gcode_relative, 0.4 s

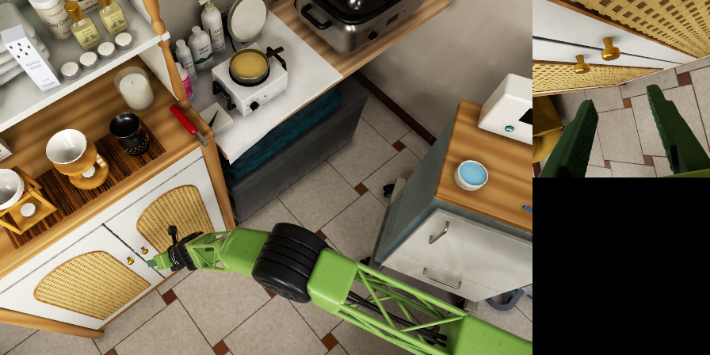R 1172 179 558, 60 29 -75, -28 -80 -53, 50. Camera 679 261 1896, 23 -36 -90, -85 -53 -1

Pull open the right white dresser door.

G91 G1 X22.4 Y1.1 Z-10.9 A0.0 B0.0 C0.0 S47.3
